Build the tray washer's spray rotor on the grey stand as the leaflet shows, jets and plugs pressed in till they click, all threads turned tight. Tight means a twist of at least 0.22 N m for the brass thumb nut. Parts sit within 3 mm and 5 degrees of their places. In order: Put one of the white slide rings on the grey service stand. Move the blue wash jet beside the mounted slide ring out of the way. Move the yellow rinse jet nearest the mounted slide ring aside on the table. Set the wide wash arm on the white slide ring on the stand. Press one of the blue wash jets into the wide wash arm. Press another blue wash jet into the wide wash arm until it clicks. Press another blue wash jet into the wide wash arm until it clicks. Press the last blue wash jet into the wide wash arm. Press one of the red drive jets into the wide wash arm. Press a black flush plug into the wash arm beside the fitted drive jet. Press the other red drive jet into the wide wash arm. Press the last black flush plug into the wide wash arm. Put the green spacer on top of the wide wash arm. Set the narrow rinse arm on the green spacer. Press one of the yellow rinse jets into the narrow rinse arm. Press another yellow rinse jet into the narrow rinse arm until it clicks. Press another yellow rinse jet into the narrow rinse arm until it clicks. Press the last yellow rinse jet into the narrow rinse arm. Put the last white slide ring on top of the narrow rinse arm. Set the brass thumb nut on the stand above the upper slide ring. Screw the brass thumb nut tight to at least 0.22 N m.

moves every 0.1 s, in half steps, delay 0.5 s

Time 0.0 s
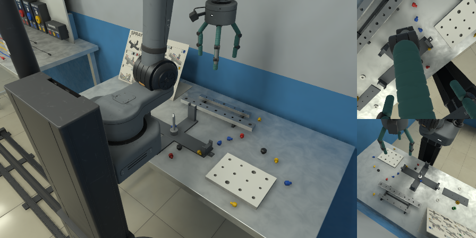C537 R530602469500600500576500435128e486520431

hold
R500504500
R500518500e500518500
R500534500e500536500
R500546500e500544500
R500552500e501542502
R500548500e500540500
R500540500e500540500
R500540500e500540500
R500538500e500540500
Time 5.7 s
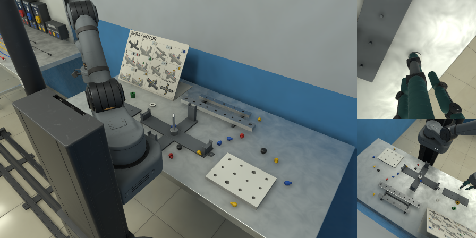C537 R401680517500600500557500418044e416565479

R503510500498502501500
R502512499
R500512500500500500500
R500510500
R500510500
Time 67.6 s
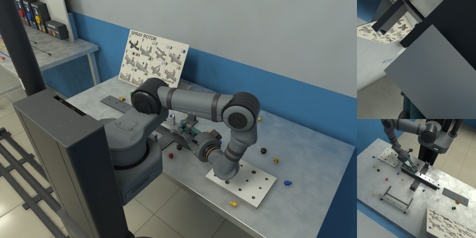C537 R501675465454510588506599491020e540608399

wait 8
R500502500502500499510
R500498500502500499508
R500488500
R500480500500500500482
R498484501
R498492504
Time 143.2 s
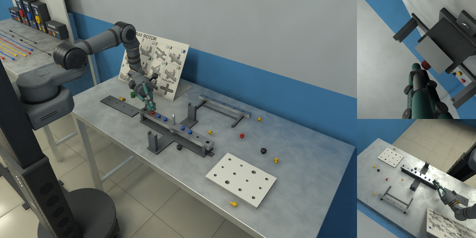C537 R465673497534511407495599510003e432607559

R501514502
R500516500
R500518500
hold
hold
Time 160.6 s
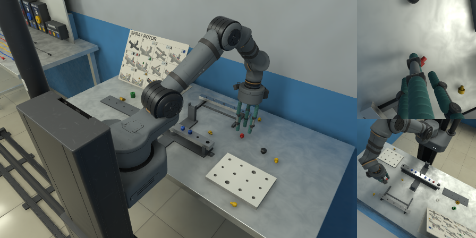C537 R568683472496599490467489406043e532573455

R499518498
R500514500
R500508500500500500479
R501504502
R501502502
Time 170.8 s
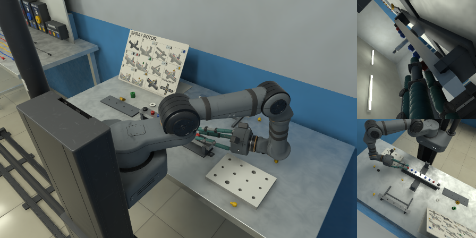C537 R518674453410511542511599499028e566611418

R500506500
R500508500
R500510500
R500512500
R500516500
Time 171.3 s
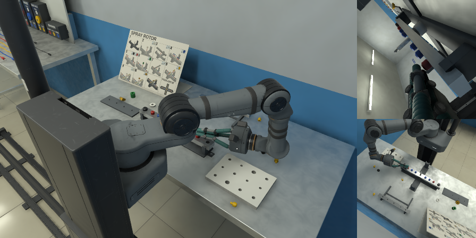C537 R516673453410511542511599499003e566609419

R500518500
R500522500
hold
hold
R498516501
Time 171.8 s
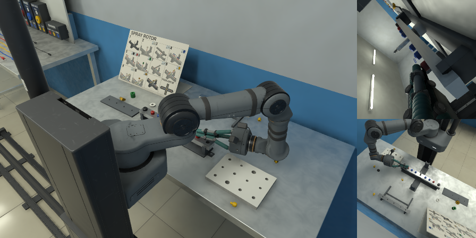C537 R517674453410509543510600499002e566611419

R498510501
R498502501
R498494501
hold
R500496500499500498500
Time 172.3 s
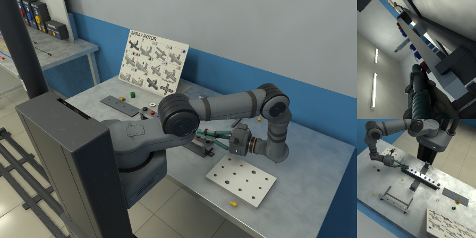C537 R517674453410507543508600500003e566613418

hold
hold
R500490500
R503480500496500498540
R519478498475504494540
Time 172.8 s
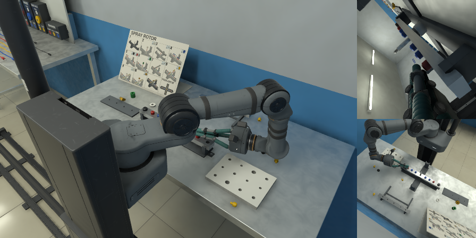C537 R516673453410510542511599499003e566610419

R537480496453508492540
R551486493441512491500
R558496492437514489500
R561504492439518488500
R562508494440522486500
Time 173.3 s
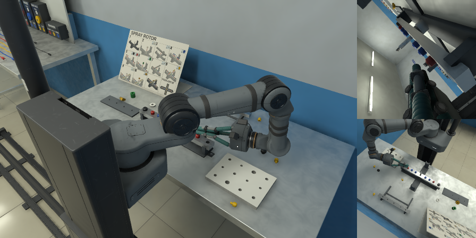C537 R517670453410513542512599495006e565606419

R562510494442528488500
R561512492443532487500
R561514492446534484500
R561514492448536483500
R561514492449538482500
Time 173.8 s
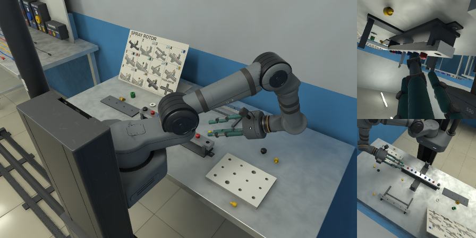C537 R532668451419545538517579441043e561587417

R562516491451542480500
R562516491455544479500
R561516492458546477500
R562518494460548476500
R561518492464550475500
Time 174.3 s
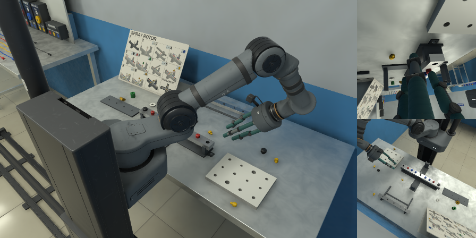C537 R551672449441575528497533406043e553575420

R561518492467552472500
R559518491470552473500
R558520492475552472500
R556522493479550471500
R540518496486538476500
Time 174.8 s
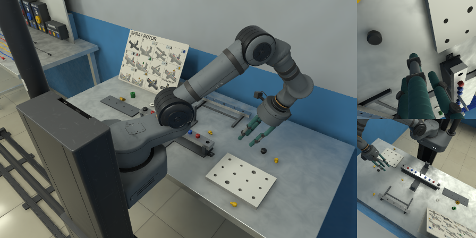C537 R566676446465592517462502408043e548571424

R525512496490524485500
R510506497495512491500
hold
hold
R500500500
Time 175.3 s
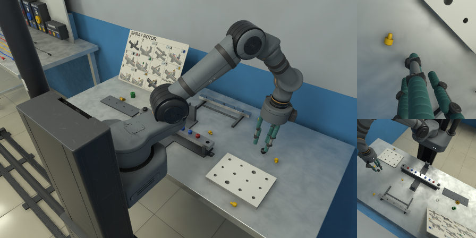C537 R583682444496600502421499438043e542569432

R500502500498500501493
R497510500
R493520498
R493524498
R497524500
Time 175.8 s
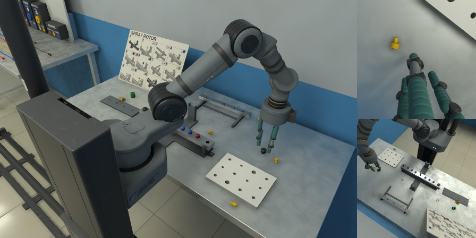C537 R584682444501600501418501443043e541569433

R500516500
R500510500500500500474
hold
R500502500
hold
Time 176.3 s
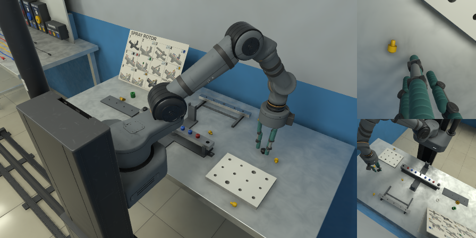C537 R583687443500600500418500443036e543571433

hold
R500494500
R498484501500502500500
R487470500500512500500
R470458501500528500500
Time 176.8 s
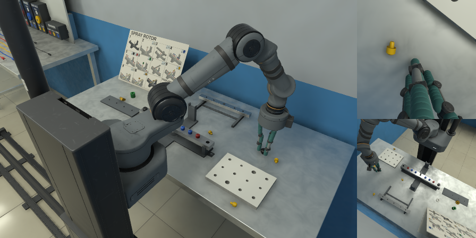C537 R583689443500600500418500443023e544572434

R440454502500550500500
R414454502500568503500
R399460502500576503500
R394468503497576503500
R393476501497576503500
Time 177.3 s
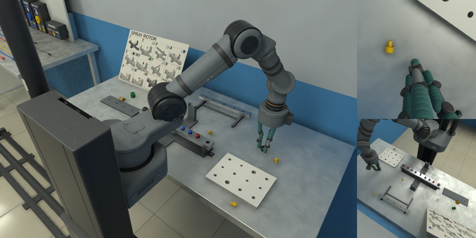C537 R581684443500600500414500449022e541570433

R393480501498576504500
R392484502500578503500
R393488504500576503500
R402494502500568503500
R416502501498558504500e433492510
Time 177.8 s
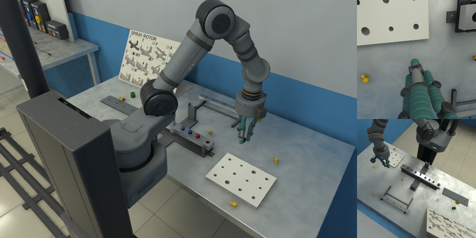C537 R556673444501600501401501511022e521556435

R444506501498542504500e455502511
R470508501498524501500
R490506500
hold
R500500500
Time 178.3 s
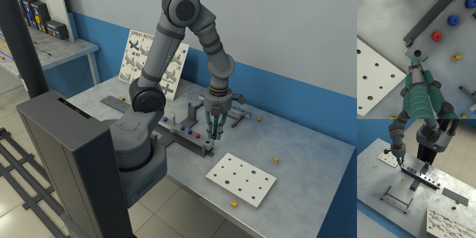C537 R528670445500600501431499572022e498548436

hold
hold
R500500500
R504504502
R512510503497502500500
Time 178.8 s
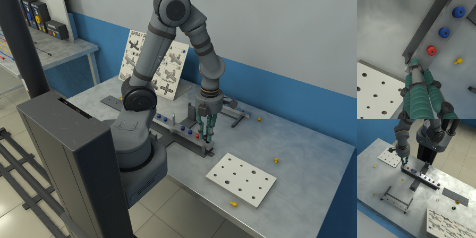C537 R522671445500600501443499582022e492548438

R515512503
R510510502e504508505
R503506500e497508503
R499506498
R500506500
R501506502
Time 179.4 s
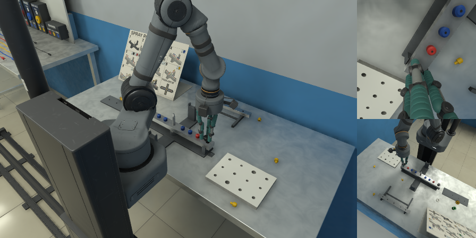C537 R523672446500600500443500582022e493549438

R500504500
hold
hold
R500510500500500500500
R500516500
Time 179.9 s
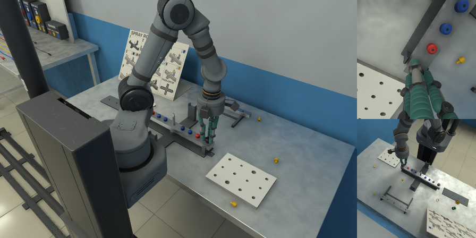C537 R525674446500600500443500582022e495551439

R500516500
R500516500
R500518500
R500518500
R500516500
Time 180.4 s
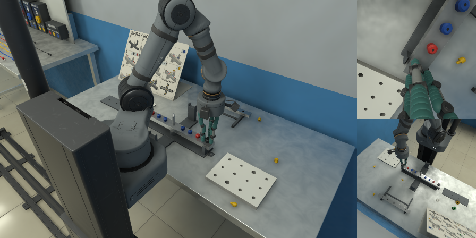C537 R525675446500600500443500582022e495551439

R500520500
hold
hold
R500516500
R500510500
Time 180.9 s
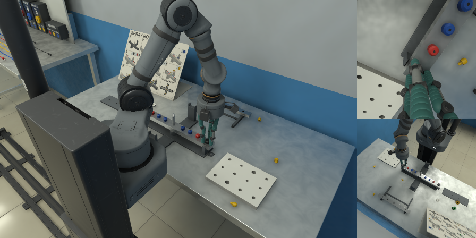C537 R525677446500600500443500582022e497552440

R500504500
R500500500
hold
hold
R500500500500498500512
hold
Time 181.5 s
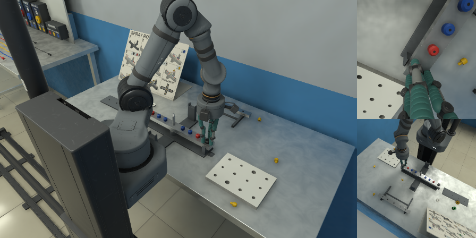C537 R525677446500600500443500582022e496552440

R500500500500500500500
hold
R500498500
R500490500
R498478501500498500509
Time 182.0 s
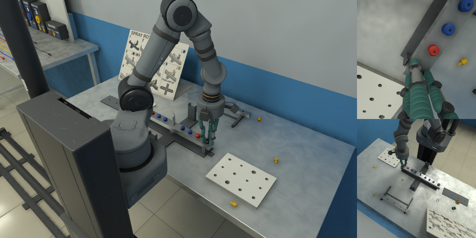C537 R525677446500600500443500582027e496552440

R492462509500494500500
R484448518500486500500
R466442540500476500500
R449442561500470500500
R436454574501468502500
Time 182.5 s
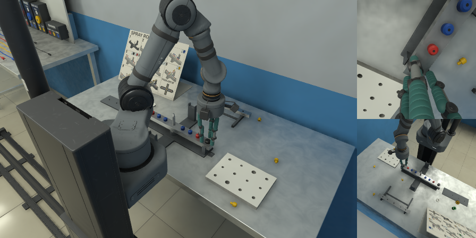C537 R525675446500600500443500582034e496551439

R433468579501468502500
R431480583500468503500
R430488585500468500500
R428496583501468502500
R427500582501468502500
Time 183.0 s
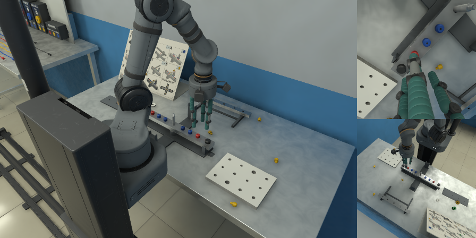C537 R516661456501600500428501569043e480545440

R428506583501468502500
R430510585501468502500
R430512585501468502500
R430514585503468500500
R431516583503468500500
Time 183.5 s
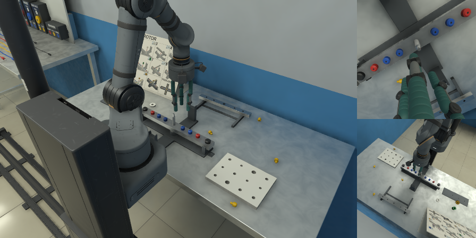C537 R497657479501600499410501545043e467545446

R430518582503468500500
R430520582501468502500
R433522582503468503500
R433526582504468502500
R434528581503468500500
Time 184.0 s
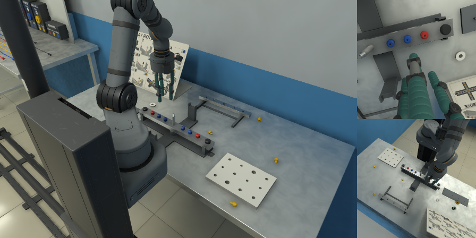C537 R478659502501600499401501515043e460549459

R434530581503468500500
R434532581503468500500
R436534580501468502500
R436538580503470503500
R439544580504470502500
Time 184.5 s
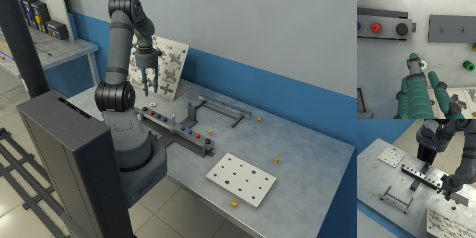C537 R458666527501600499402501482043e450561478

R446544574503470500500
R459538554503476500500
R476530534504486502500
R492514519503494503500
R502504509501498502500
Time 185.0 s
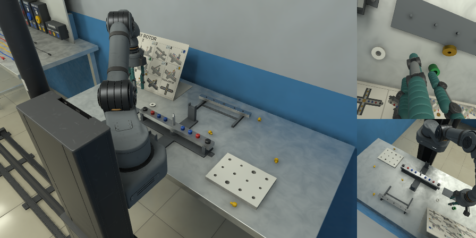C537 R441675546501600499410500456043e444576491

hold
hold
hold
hold
R503508497501500502495
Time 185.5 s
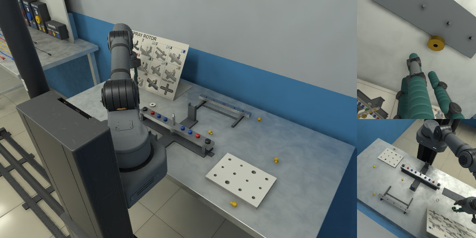C537 R433682557500600500418500443043e440597500

R505516496
R503520497
R500520500
R500520500
R500518500
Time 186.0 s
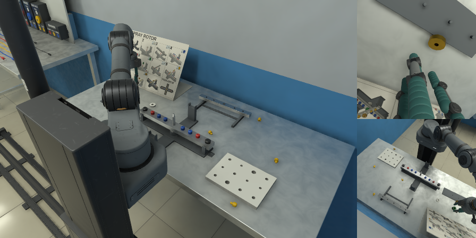C537 R433683557500600500418500443042e440596500

R500514500
R501508502500500500474
R500504500
R500502500
hold
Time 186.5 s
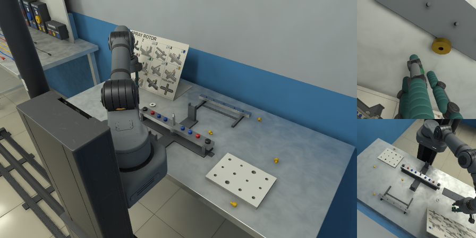C537 R434688556500600500418500443038e440598500

hold
hold
hold
hold
R500492500
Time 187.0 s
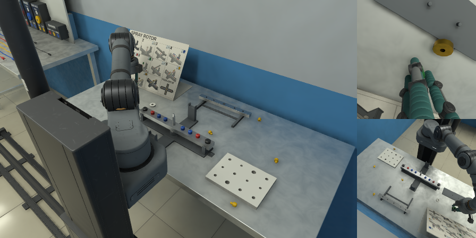C537 R434689556500600500418500443024e440599500

R502480499
R510462487500506500500
R522446470500512500500
R537440447500518500500
R549444430497522500500
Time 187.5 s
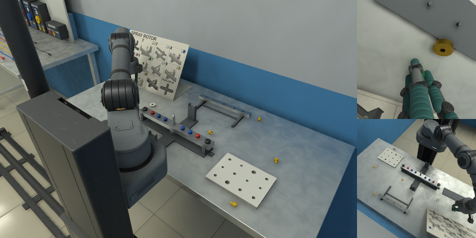C537 R434689556500600500418500443023e440599500

R557452418497524500500
R559460414497522500500
R559466414496522498500
R562470414496524498500
R564474413496524498500
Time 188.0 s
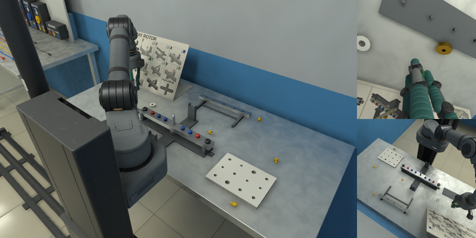C537 R441675546499600502411500454023e444577492

R562476412497524500500
R562478412497524500500
R562478412496524498500
R564480413494522499500e518472442
R564480413496522501500
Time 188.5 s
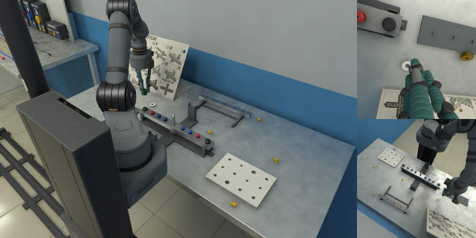C537 R456667525500600502404500472023e450561478

R565480412497524500500
R565482412496524498500
R562484414496522498500
R557484424497520500500
R543488442497514500500
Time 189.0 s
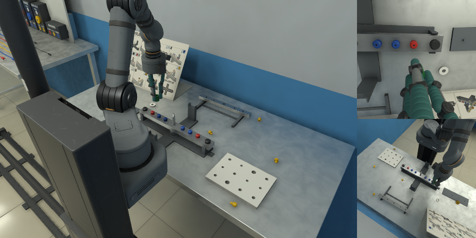C537 R474660498500600501400500496023e457548456

R528492465497510500500
R513498484
R505500496
hold
hold
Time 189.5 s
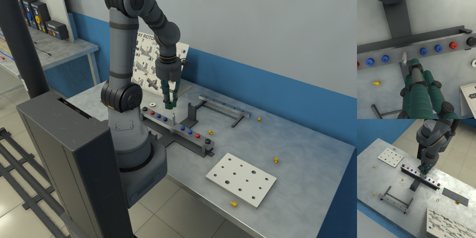C537 R488656478500600501401500515023e460544444

R500512500
R501524502
R501526502
R500522500
R500528500500500500500
